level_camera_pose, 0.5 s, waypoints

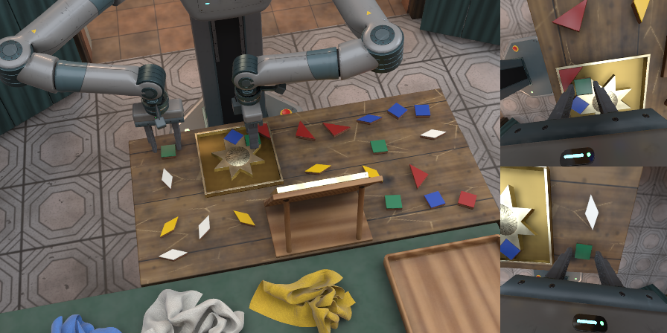R -308 1434 1130, 0 100 0, -99 0 -10, 57. L -67 1441 1157, 1 100 0, 18 0 -98, 47. Base. Camera 1471, -4 81 59, 100 5 0
R423859532500600500401500490057 L483860539501600500518500402047 B500500500

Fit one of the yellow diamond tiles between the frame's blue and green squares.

L515854521500600500493500400047
